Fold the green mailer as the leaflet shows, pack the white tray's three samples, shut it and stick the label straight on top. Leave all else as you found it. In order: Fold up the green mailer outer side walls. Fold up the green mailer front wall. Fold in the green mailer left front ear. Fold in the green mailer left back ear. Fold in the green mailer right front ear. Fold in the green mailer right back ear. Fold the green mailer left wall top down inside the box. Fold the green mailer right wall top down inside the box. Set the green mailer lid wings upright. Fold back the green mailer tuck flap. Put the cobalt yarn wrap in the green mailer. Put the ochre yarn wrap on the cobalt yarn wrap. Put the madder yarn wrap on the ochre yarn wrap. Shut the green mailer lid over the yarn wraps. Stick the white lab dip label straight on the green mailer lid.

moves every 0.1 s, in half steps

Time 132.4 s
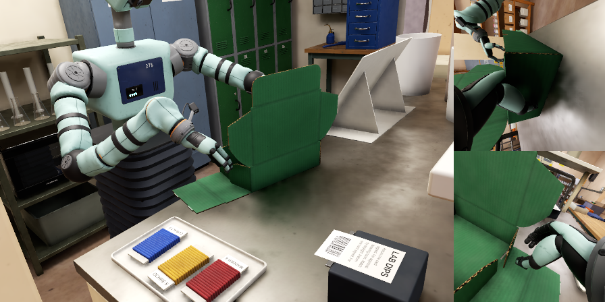C523 R490593452543588518556489418029t513518605i518560605m504560606e392591471 L547604492530578446584506554005t509471604i518454604m504453604e522574591

R512512501495502503500t500508500i500494500m500494500
R514514501i500494500m500494500
R517512508t500506500i500494500m500494500
R519504527497500497500t500505499m500497499
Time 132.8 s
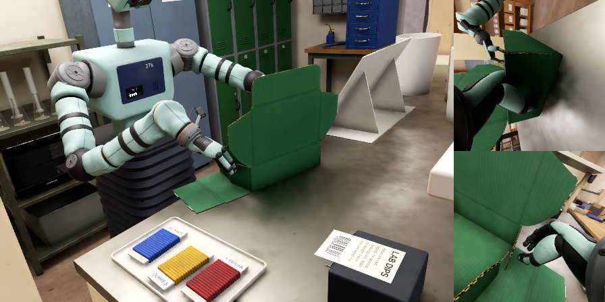C523 R493596452542589516556489418014t513525605i518552606m504552606e395592472 L547604492530578446584506554005t509471604i518454604m504453604e522574591

R522498540493500496500t501513496i500492497m500496498
R524498538493500496500t500502500i500498500m500499500
R528498531493500494500t500504499i500497499m500499500
R534498524493500494500t501509497i500494498m500497499
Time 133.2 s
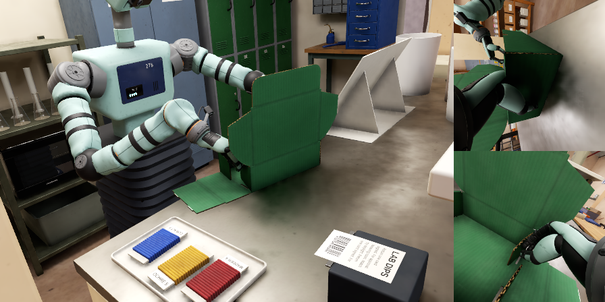C523 R499596459545589511555482418005t513531604i518548605m504550605e399594475 L547604492530578446584506554005t509471604i518454604m504453604e522574591

R536498520495500495500t500498501i500501501m500500501
R538498514495500495500i500504502m500500501
R538498506493500496500i500505502
R537498500493500496500i500504501
